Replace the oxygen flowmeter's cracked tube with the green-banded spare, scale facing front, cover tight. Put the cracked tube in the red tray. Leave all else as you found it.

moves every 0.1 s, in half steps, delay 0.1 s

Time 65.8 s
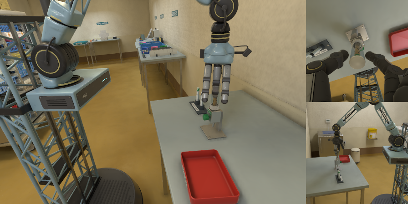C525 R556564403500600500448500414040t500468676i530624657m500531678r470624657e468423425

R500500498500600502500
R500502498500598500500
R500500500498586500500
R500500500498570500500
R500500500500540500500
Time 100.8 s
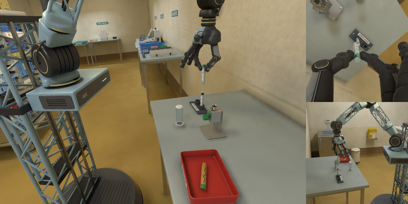C525 R555552443496600504428494570009t500482675i530599674m500515678r470600674e470430391

R501490399i500496502m500486495r500498501
R501500397
R503510397
R501518399
R501526411
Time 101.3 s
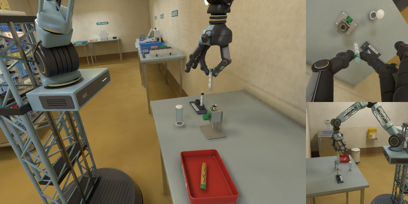C525 R555551417496600504428494570009t500482675i530595676m500515678r470598675e462429380

R501530427
R501530454
R500524474
R499514492
R500504498
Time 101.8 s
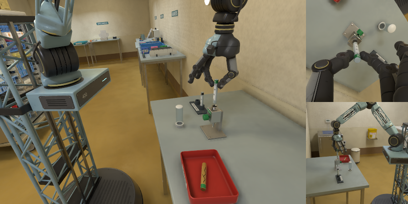C525 R556558403495600504429494570009t500482675i530594677m500515678r470598675e462433373

hold
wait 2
R498504500
R496510499
R498512500
R500512500
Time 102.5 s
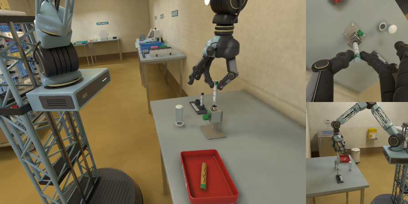C525 R555559403496600504429494570009t500482675i530594677m500515678r470598675e462433372

R500512500
R498512500
R498510500
R500510500e503508490
R500510500
